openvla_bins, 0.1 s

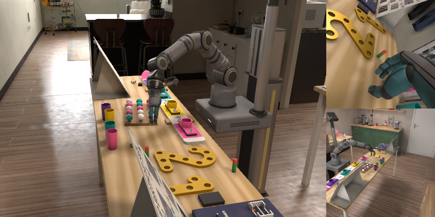R -30 41 1262, -1 93 37, -18 36 -92, 26, tips 12 19 104, 18 58 105, 4 58 105. Base. Camera 589, 2 -93 -36

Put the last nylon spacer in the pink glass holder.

111 125 135 128 141 134 83 128 128 128 128 128 128 128 128 128 128 128 128
